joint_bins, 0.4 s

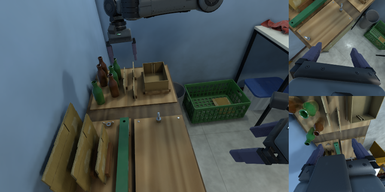R joints 21 -1 31 77 36 -98 56, 491 -414 222, 11 24 -96, -87 50 3, 94. L joints 44 47 -78 91 -43 -3 -148, 445 144 214, 10 -55 -83, -99 -10 -5, 94. Torso joints 726. Base. Camera 759 192 593, -37 -63 -68, -83 56 -7

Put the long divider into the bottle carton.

113 153 117 116 56 149 203 255 128 128 128 127 128 128 128 255 129 128 128 128
